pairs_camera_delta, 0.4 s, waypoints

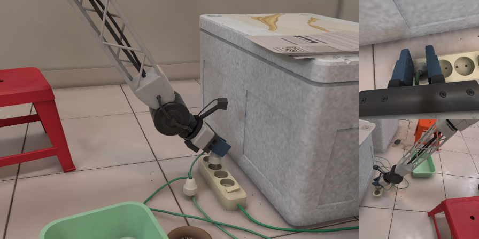R 113 75 971, 74 50 45, 28 38 -88, 23. Camera 548, 2 -92 -39

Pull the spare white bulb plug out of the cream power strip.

position x=-66 y=-6 z=+9 rotation rx=-3.2 ry=-7.5 rz=+7.2 grip=-23
